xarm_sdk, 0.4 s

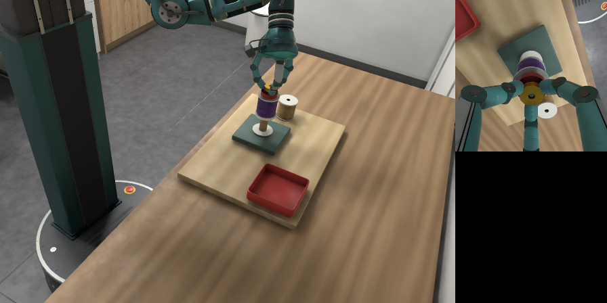R 473 223 990, 0 0 -100, -64 76 0, 24, tips 0 -20 151, 18 10 151, -17 10 151. Base. Camera 845 -594 1520, -38 65 -65, 82 57 9
arm.set_servo_cartesian([473.3, 222.6, 990.1, 179.8, -0.2, -139.8])
arm.set_gripper_position(137)
arm.move_thumb(0.0, -19.6, 150.8)
arm.move_index(18.1, 10.5, 151.4)
arm.move_middle(-17.5, 10.1, 151.1)
base.move(0.0, 0.0, 0.0)

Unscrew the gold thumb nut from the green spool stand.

arm.set_servo_cartesian([473.1, 223.6, 993.0, 179.9, 0.2, -136.3])
arm.set_gripper_position(206)
arm.move_thumb(0.0, 17.3, 122.9)
arm.move_index(-26.8, -15.5, 105.0)
arm.move_middle(27.4, -15.8, 105.3)
